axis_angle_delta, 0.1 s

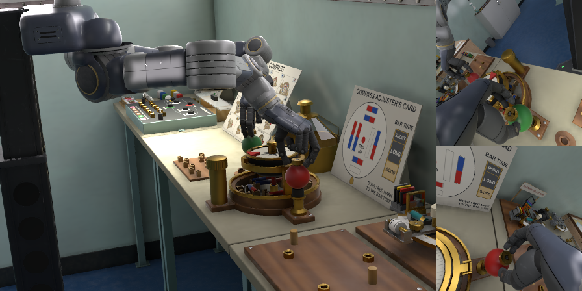R 498 -255 149, 0 0 -100, 81 -59 0, 34, tips 14 22 124, 24 71 125, 6 71 125, -10 40 66, -22 39 59. L 492 64 149, 0 -1 -100, 48 88 -1, 34, tips 15 -22 124, 24 -72 126, 6 -71 125, -10 -40 66, -21 -39 59. Base. Camera -53 -1599 588, 25 93 -26, 96 -28 -6

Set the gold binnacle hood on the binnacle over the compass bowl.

right position: 0.0 -0.1 0.7; rotation: 0.04 0.12 0.99 0.3; gripper: 3.4; thumb: 0.0 -0.1 0.0; index: 0.0 0.0 0.0; middle: 0.0 0.0 0.0; ring: 0.0 0.0 0.0; little: 0.0 0.0 0.0
left position: 0.1 0.0 0.8; rotation: 0.05 0.12 0.99 0.3; gripper: 3.6; thumb: 0.0 0.3 0.0; index: 0.0 -0.3 0.0; middle: 0.0 -0.3 0.0; ring: 0.0 0.0 0.0; little: 0.0 0.0 0.0
base: 0.0 0.0 0.0
